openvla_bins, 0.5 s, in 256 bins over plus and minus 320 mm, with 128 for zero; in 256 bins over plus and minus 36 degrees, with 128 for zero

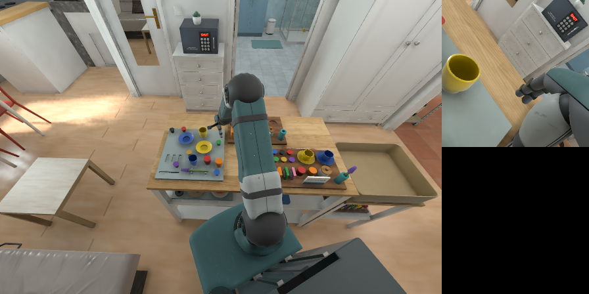R -11 -113 1021, 3 57 82, -23 -79 56, 96, tips 15 -12 123, 21 106 124, 4 106 126. Base. Head -24 53. Camera 1644, 0 -61 -80

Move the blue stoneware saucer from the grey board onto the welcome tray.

80 134 127 128 104 86 253 128 128 128 128 128 128 128 128 128 128 128 128 128 128
